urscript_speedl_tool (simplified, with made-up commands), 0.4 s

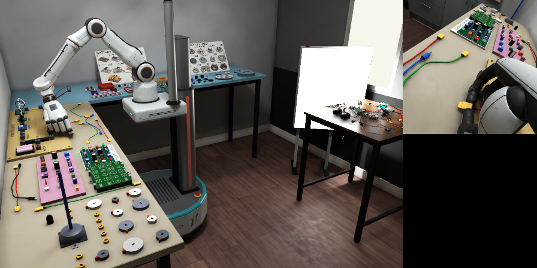R -713 666 1596, 18 98 8, 46 -2 -89, 0, tips 26 50 153, 30 80 156, 9 62 97, -14 58 86, -30 57 78. Base. Camera 1516, -1 39 92, 100 2 0

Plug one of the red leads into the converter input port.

speedl(in_tool([0.006, 0.001, -0.028, 0.01, 0.00, 0.01]), a=5)
rq_move(255)
set_thumb([-0.001, -0.010, 0.007])
set_index([-0.003, 0.008, 0.007])
set_middle([0.000, 0.000, -0.013])
set_ring([-0.002, 0.003, -0.012])
set_little([-0.002, 0.004, -0.012])
set_base([0.000, 0.000, 0.000])
